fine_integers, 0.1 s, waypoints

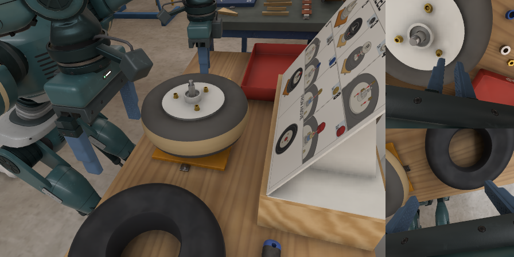R 457 -297 266, 1 -1 -100, 0 -100 1, 110. L 496 49 200, 0 0 -100, -12 99 0, 17. Base. Camera 685 -541 529, -29 70 -65, 95 30 -10
45705,-29714,26642,31350,22,115,11000,49639,4890,19983,1965,-31315,36,1744,0,0,0

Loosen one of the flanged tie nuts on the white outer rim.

45669,-29636,26626,31423,11,6,11000,50028,2800,17750,553,-31392,67,1744,9,-3,1
